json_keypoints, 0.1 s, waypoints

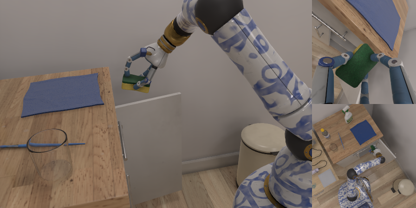R 390 -476 899, 68 -15 -71, 8 -96 28, 49, tips 0 -38 147, 23 13 146, -28 19 147. Camera 476 438 1326, -15 -85 -50, -98 20 -5
{"arm": {"points": [308.0, -458.4, 984.8, 387.1, -443.2, 889.3, 392.9, -509.6, 908.8], "thumb": [0.0, -38.3, 147.3], "index": [22.9, 13.3, 145.9], "middle": [-27.6, 18.9, 147.2]}}

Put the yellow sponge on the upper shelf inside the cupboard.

{"arm": {"points": [294.0, -472.5, 944.5, 377.1, -456.9, 855.2, 388.0, -506.7, 872.9], "thumb": [0.0, -34.6, 146.8], "index": [23.2, 13.0, 146.4], "middle": [-24.5, 14.2, 146.1]}}
